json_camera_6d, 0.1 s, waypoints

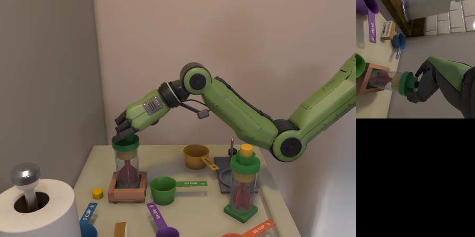R -130 38 816, -59 43 68, -59 33 -73, 34, tips 15 13 124, 15 81 125, 7 43 74, -10 40 66. Base. Camera 553, 0 -91 -41
{"arm": {"position": [-0.130, 0.038, 0.816], "rotation": [0.543, 0.838, -0.060, -0.593, 0.332, -0.734], "gripper": 0.034, "thumb": [0.015, 0.013, 0.124], "index": [0.015, 0.081, 0.125], "middle": [0.007, 0.043, 0.074], "ring": [-0.010, 0.040, 0.066]}, "base": [0.000, 0.000, 0.000]}

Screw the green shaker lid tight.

{"arm": {"position": [-0.130, 0.038, 0.817], "rotation": [0.545, 0.836, -0.064, -0.595, 0.332, -0.732], "gripper": 0.034, "thumb": [0.015, 0.013, 0.124], "index": [0.015, 0.081, 0.125], "middle": [0.007, 0.044, 0.074], "ring": [-0.010, 0.040, 0.066]}, "base": [0.000, 0.000, 0.000]}
